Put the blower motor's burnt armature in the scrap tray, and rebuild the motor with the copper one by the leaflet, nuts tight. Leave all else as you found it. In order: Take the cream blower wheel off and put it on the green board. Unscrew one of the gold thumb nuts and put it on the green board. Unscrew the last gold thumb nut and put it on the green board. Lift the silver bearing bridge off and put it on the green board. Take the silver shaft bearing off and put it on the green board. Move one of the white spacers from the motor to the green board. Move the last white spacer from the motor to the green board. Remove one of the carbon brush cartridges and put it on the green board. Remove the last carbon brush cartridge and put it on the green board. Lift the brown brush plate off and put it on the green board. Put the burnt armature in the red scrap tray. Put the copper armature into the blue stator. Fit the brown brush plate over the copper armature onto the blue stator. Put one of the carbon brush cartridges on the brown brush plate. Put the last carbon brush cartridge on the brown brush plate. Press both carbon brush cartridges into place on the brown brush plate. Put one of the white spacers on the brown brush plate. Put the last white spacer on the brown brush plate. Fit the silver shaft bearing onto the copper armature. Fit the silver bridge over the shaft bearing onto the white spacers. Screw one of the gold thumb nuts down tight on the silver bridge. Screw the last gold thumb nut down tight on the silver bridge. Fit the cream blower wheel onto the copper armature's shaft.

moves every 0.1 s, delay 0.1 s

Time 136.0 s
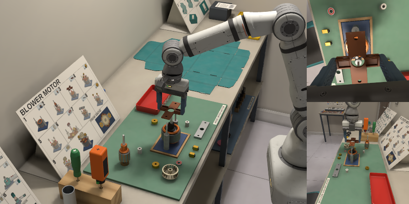C533 R513724580499600500408500539077e603637574

R451512520
R454525520
R462537517
R468546514
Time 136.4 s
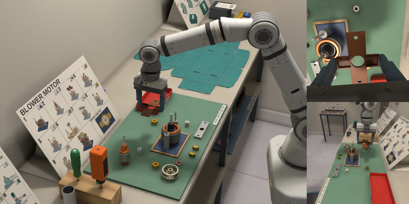C533 R494730588501600500408501539077e586645578

R478552509
R488554505
R496549502
R499540501
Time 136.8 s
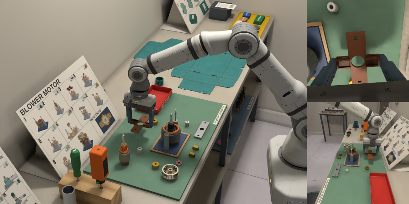C533 R486754591500600500408500539077e570657581

R500527500
R501517500
hold
R500502500
